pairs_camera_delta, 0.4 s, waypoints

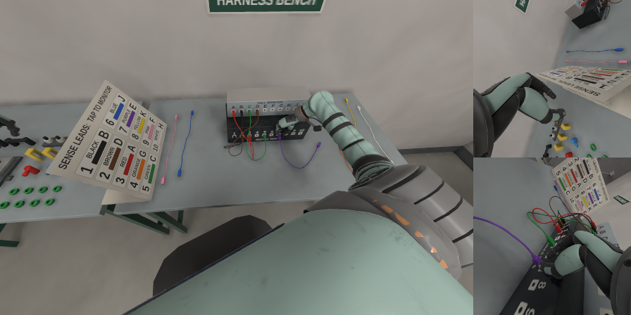R 206 -116 735, -2 38 92, -100 5 -4, 7, tips 18 25 104, 13 53 106, 5 38 53. L -513 -42 347, -25 47 85, -31 79 -53, 15, tips 13 -20 104, 13 -59 105, 5 -36 62. Base. Head -26 55. Camera 627, 1 -55 -83

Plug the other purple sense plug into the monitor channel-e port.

R: position x=+55 y=-32 z=-63 rotation rx=-0.1 ry=+7.7 rz=+12.1 grip=+7 thumb thumb_x=-5 thumb_y=-5 thumb_z=+1 index index_x=+0 index_y=+6 index_z=-1 middle middle_x=+0 middle_y=-2 middle_z=+8 | L: position x=+0 y=+0 z=+0 rotation rx=+0.1 ry=+0.4 rz=-0.3 grip=+1 thumb thumb_x=+0 thumb_y=+1 thumb_z=+1 index index_x=+0 index_y=+0 index_z=+0 middle middle_x=+0 middle_y=-1 middle_z=+0 | base forward=+0 left=+0 turn_left=+0.0 | head pan=-0.6 tilt=-0.1
